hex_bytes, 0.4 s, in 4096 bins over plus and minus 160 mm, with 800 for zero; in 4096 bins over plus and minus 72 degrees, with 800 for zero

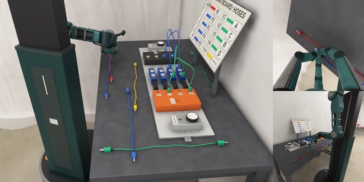R -155 589 1345, -1 83 56, -4 56 -83, 1, tips 0 -1 145, 11 6 151, -12 7 151. Base. Camera 647, 0 54 84, 100 0 0

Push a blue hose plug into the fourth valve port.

CCB86F5934D87EA818CB98007F380F7F38007F380080D7F3800800800
